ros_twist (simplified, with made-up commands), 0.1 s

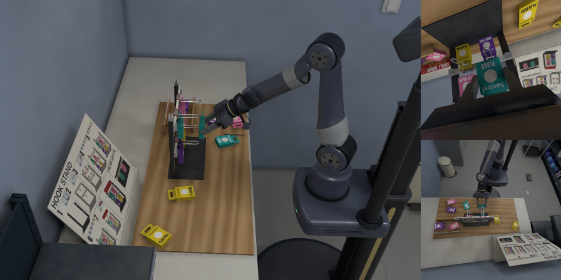R 519 -171 219, 76 0 -65, 0 100 0, 55. Base. Camera 498 1147 1277, 0 -76 -65, -100 -2 3

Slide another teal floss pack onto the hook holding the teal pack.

twist: {linear: {x: 0.095, y: 0.003, z: 0.003}, angular: {x: 0.00, y: 0.00, z: 0.00}}
gripper: {position: 0.053}
cmd_vel: {linear: {x: 0.000, y: 0.000}, angular: {z: 0.00}}
